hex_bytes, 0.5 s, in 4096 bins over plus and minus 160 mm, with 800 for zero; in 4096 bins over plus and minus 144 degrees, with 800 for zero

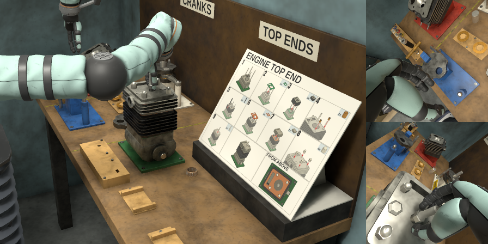R -77 467 1195, 0 100 -1, -24 1 97, 25, tips 12 21 104, 20 58 105, 5 58 105. L -328 430 1402, 19 91 -38, 42 -42 -80, 32, tips 13 -16 105, 20 -61 105, 5 -62 105. Base. Camera 1477, 1 44 90, 100 -2 0

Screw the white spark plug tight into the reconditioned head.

80281C7FD7FE80168FB178008008008008008008008008008017F57FE800800800989800800800800800800800800800800800800
